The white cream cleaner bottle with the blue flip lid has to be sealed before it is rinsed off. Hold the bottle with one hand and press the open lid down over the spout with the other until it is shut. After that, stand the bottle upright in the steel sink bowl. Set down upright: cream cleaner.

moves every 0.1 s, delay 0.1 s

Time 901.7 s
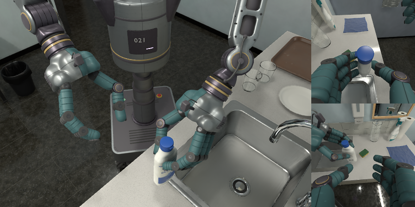C548 R463645359551564443425500434072t500448732i537549735m500549735r463549735e386500470 L515671346450569448429501570040t500539732i537474733m500471734r463474734e577527465

L529498506500486501500e533508515
L525497506500489501500e529510513
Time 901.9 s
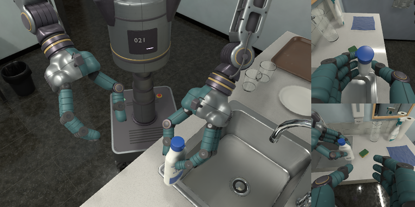C548 R463645359551564443425500434072t500448732i537549735m500549735r463549735e386500470 L520671346454569444423501564040t500539732i537474733m500471734r463474734e581528467

L518498507500492501500e513504506
L512498506500494501500e496496499
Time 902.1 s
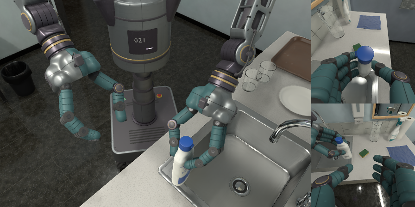C548 R463645359551564443425500434072t500448732i537549735m500549735r463549735e386500469 L525671347459570441418500557040t500539732i537474733m500471734r463474734e589530471

L508498505500495501500e483491494
R499499502 L508498505500494500500e478488493
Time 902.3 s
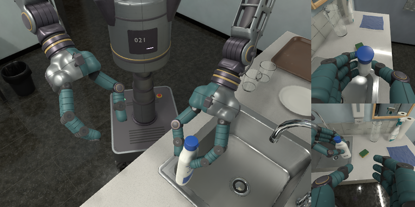C548 R463644359551564443425500434072t500448732i537549735m500549735r463549735e386500469 L528671347461569439416499554040t500539732i537474733m500471734r463474734e588528471

L509498505500494500500e479490493
L512497504500494499500e480491494
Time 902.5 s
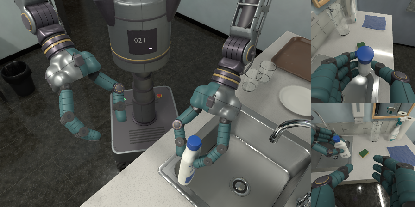C548 R463645359551564443425500434072t500448732i537549735m500549735r463549735e386500469 L531671348464569437413499549040t500539732i537474733m500471734r463474734e581523470

L519498505501490499500e473488493
L529499507501484499500e463483491
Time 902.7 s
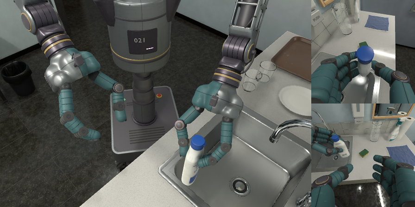C548 R463645359551564443425500434072t500448732i537549735m500549735r463549735e386500469 L533672348466569436411499546040t500539732i537474733m500471734r463474734e579522470

L536501507500481499500e459487489
L538508507500480499500e459495485
